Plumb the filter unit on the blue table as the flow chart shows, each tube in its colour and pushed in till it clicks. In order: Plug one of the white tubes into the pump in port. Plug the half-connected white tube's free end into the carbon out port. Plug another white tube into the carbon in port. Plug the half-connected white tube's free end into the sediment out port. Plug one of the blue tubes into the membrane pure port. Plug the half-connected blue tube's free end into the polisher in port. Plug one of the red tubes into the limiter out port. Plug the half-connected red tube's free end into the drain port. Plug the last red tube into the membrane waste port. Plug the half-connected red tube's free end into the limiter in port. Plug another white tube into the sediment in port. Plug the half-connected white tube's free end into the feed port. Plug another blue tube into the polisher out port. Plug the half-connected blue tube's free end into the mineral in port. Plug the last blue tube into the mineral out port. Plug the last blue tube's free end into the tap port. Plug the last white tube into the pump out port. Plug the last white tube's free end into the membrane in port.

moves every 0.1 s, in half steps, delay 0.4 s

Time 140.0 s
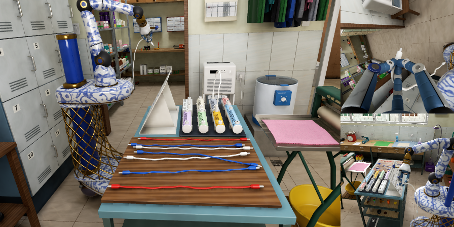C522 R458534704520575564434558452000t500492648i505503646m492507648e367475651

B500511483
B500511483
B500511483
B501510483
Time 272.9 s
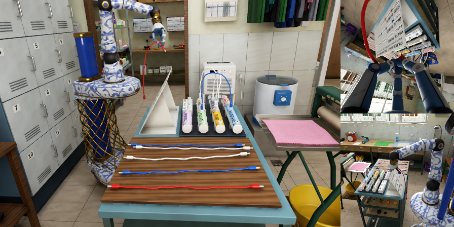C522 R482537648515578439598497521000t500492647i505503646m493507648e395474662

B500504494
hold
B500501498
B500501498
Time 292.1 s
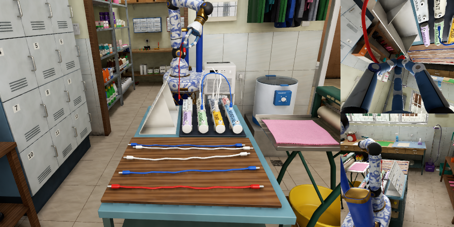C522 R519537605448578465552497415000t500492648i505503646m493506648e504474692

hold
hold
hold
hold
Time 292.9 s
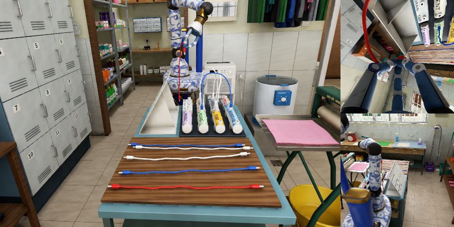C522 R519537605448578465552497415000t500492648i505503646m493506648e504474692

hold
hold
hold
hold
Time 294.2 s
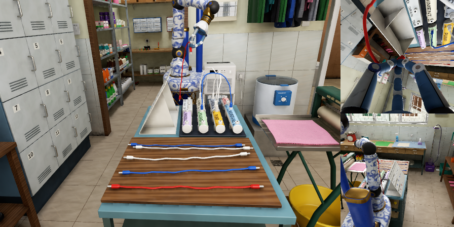C522 R530536606448580469550500414000t500492648i505503646m493506648e516474691

R592498507510504497500
R593496508510504497500
R590498508510504497500
R591510505511504496500
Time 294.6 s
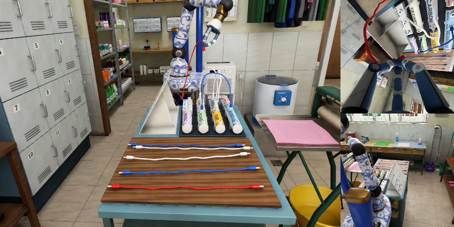C522 R549536608449583477547505412000t500492648i505503646m493506648e535477689

R589526501511504496500
R569564492511502498500
R545602483511500498500
R523624475513500499500e542546469
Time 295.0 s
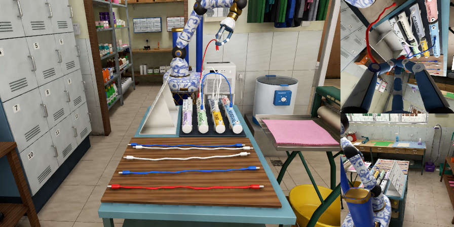C522 R569535610450585485545510411000t500492648i505503646m493506648e552484684

R510634469516500500500e541552460
R501634462521500500500e537562444
R494632455523500500500
R490628450526500501500
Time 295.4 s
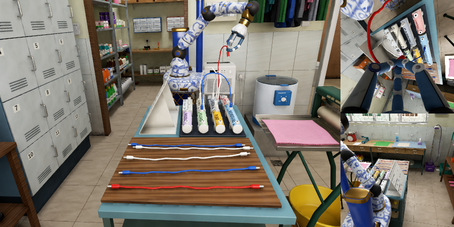C522 R584548609451587492544517412000t500492648i505503646m493506648e564494677

R487618454525500499500
R486600464520500498500
R486582476515500498500
R490560487509500499500
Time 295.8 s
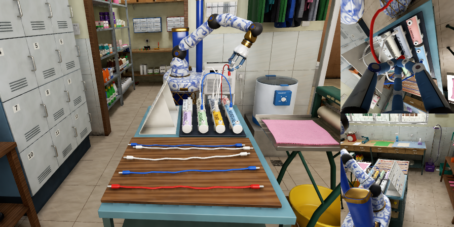C522 R585576601450586505543530415000t500492648i505503646m493506648e572508665

R493538492
R496518498
hold
hold
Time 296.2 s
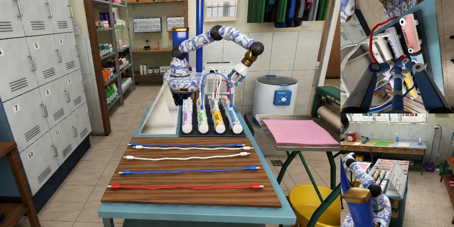C522 R583597594449584519543543421000t500492648i505503646m493506648e574525650

hold
hold
hold
hold
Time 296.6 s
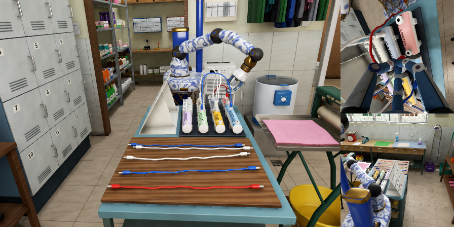C522 R582603594450584520542544421000t500492648i505503646m493506648e574528649

hold
hold
hold
hold
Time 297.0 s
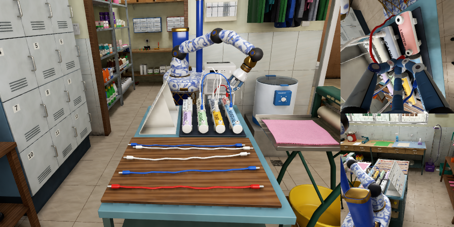C522 R582603594450584520543544421000t500492648i505503646m493506648e574527649

hold
hold
hold
hold
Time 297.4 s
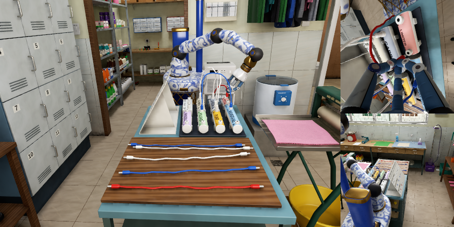C522 R582603594450584520543544421000t500492648i505503646m493506648e574527649

R512506505501500509500
R522512506500500516500
R516514504
R500512500500500504500
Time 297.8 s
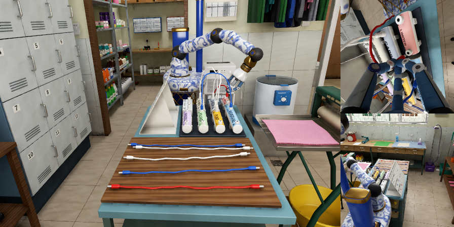C522 R582603594450584520543544421000t500492648i505503646m493506648e574527649

R491510496
R493510495
R496510498
R498508501
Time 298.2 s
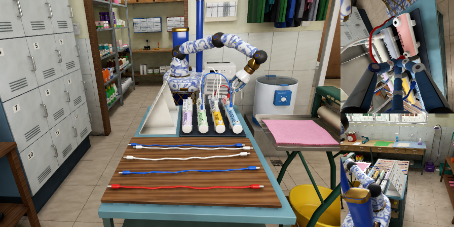C522 R585604594444580520539547421000t500492648i505503646m493506648e576534647

R501506502i492496496m510492494
R503506501t500510495i491495495m511491493
Rt500509496i492496496m510492494
Rt500508496i493496496m509492494
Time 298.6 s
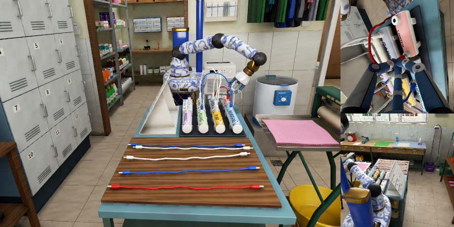C522 R583606594443580520539547421000t500492648i505503646m493506648e576535647

R498504501
hold
hold
hold
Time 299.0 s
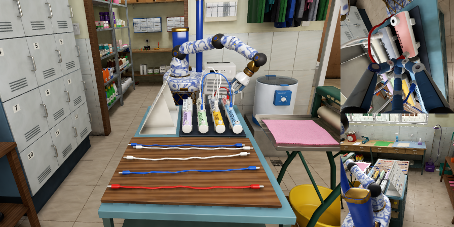C522 R584607594443580520539547421000t500492648i505502646m493506648e576536647

hold
R500506500
R500510500
R501514497
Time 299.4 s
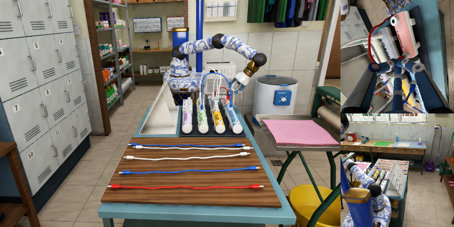C522 R584607594443580520539547421000t500491648i505502646m493506648e576536647

R501514497
R502516499
R502518499
R500520500
R500522500
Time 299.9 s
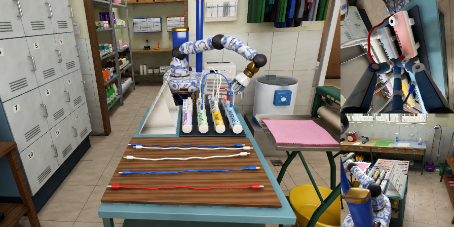C522 R584609594443580520539547421000t500491648i505502646m493505648e576537646

R500498500500500500500
hold
hold
hold
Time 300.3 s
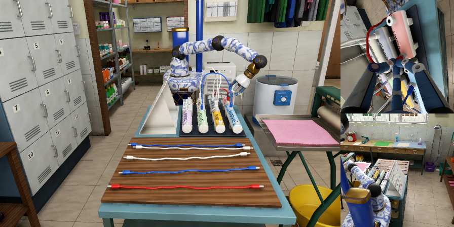C522 R584611593443580520539547421000t500491648i505502646m492503648e576539646

hold
hold
hold
R500500500t500507496i495498497m509496495
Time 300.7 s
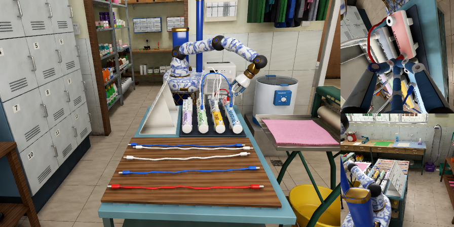C522 R584610593443580520539547421000t500491648i505502646m492504648e576538646

Rt500499498i502502499m501500497
Rt500491499i511506501m493505499
R498500501t500488499i513508501m490506499
R498500501t500488500m490506500
Rt500495500m494504500
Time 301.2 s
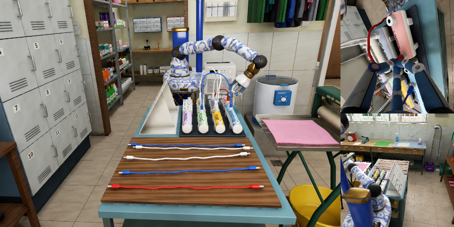C522 R584610593443580520539547421000t500491648i505502646m492504648e576538646

hold
R502496499
R508490498
R518474494
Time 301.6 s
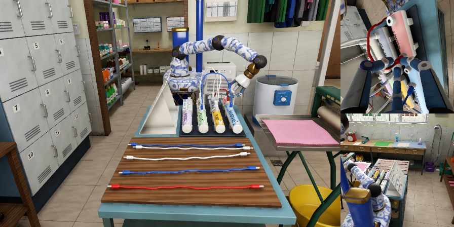C522 R584610593443580520539547421018t500482646i514508646m485508646e576538646

R527458496499500498500
R534442522489508493500
R535432556476516486500
R532430590465520479500
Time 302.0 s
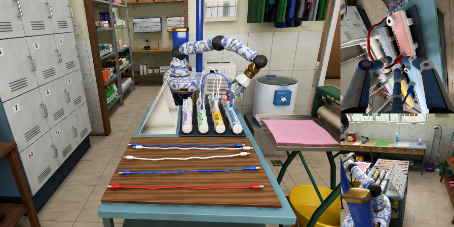C522 R585609593443580520539547421027t500479647i518511647m481511646e576539646

R523440602461522477500
R511462575472518484500e472394586
R502484531e465448511
R501498502e462476467
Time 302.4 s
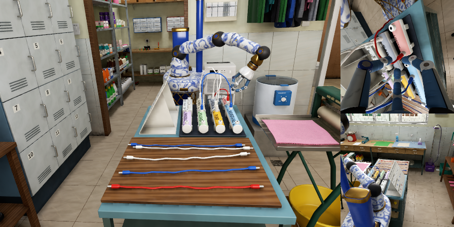C522 R592599598448584516537538415027t500479647i518511647m481511646e577529652

Re463486457
Re463490457
Re462494455
Re462496455
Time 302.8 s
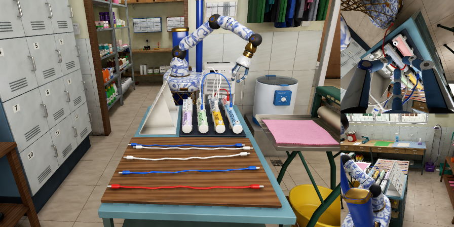C522 R595591612459591503529517406027t500479647i518511647m481511646e572506669

Re465500456
Re465504456
Re464510454
Re464512454
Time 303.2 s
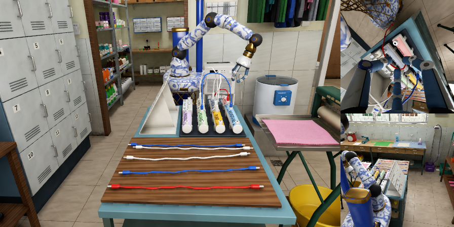C522 R595591612459591503530517406027t500479647i518511647m481511646e565503660

Re466516453
R498500501e466522453
Re468526454
R496500525492506493500t500497500i503501500m498501500e460498475
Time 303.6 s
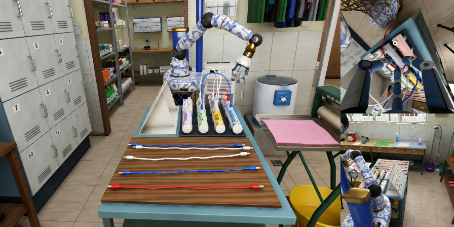C522 R595591612458591503530517406027t500479647i518511647m481511646e557504651

R492498577472518484500e449438528
R480508621456526477500t500498500e449400576
R465526631455526475500e460402595
R453550622460526475500e477426592
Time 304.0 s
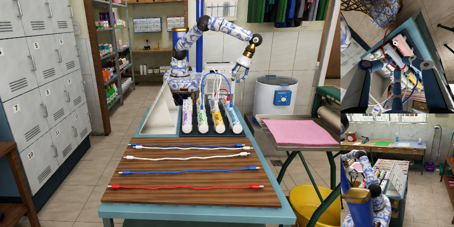C522 R595591612459591503530517406027t500479647i518511647m481511646e550508641

R447566607464524477500
R447580596467522480500
R452594577474518483500
R459602552480516486500
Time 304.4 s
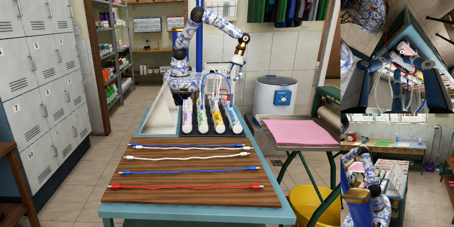C522 R592593632471594484516488402032t500476647i521512647m479512646e541493653

R466608529484512488500e583554491
R472610512488510491500e588572481
R478610499490506494500e588584476
R473604493492504498500e562606431
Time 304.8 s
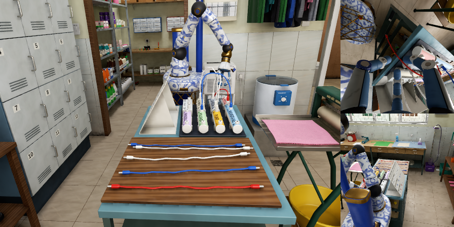C522 R583607649480592465499464407032t500476647i521512647m479512646e546487666

R482574492495502499500e495636348
R493548492497502495500e440664310
R501536490496504493500e429658347
R498536492494504494500e450630411
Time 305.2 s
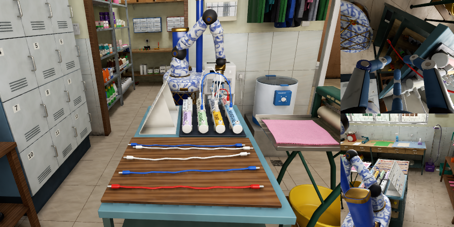C522 R575633654482588456489454412032t500476647i521512647m479512646e564501663

R494540494e464608447
R489562490494502497500e466626457
R484586488493504495500
R483584491493504495500e463630480
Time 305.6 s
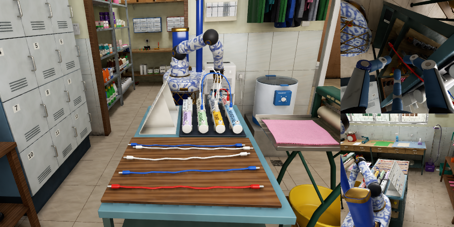C522 R573645653483587454487452413032t500476647i521512647m479512646e558532632

R487562494494502497500e461600485
R490534494e473558493
hold
hold
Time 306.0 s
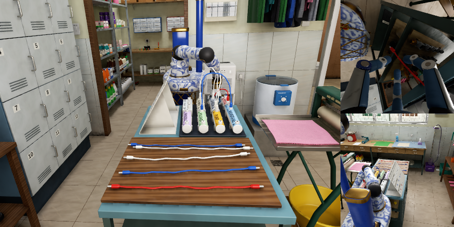C522 R571658652484586451484449415032t500476647i521512647m479512646e552556623

hold
R494506490505510501500
R490514478509520504500
R481526467515528505500
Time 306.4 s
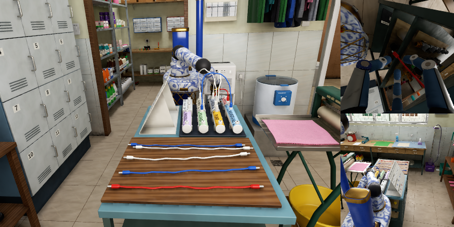C522 R569667651485585449482447417032t500476647i521512647m479512646e547570622

R476536459517532506500
R475544461514524504500
R478548471507512500500
R483546480
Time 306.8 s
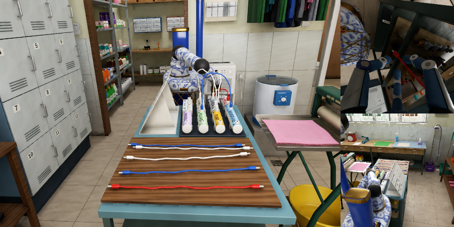C522 R569668650482586452479449417032t500476647i521512647m479512646e544570620

R485542483t500503500i497499500m502499500
R487534486500500500500t500505500i495497500m504498500
R492522491t500505500e489518502
R496510498t500505500i495497500m504498500e491512501
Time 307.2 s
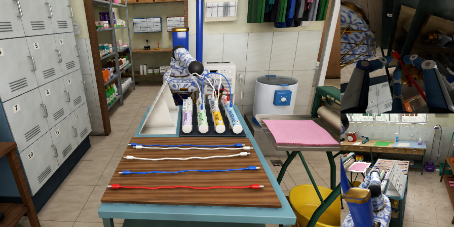C522 R563677642471589465465456417032t500476647i521512647m479512646e535573618

R499502498t500505500i495497500m504498500
Rt500505500i495497500m504498500
Rt500505500i495497499m504498500
Rt500505500i494497499m504497500
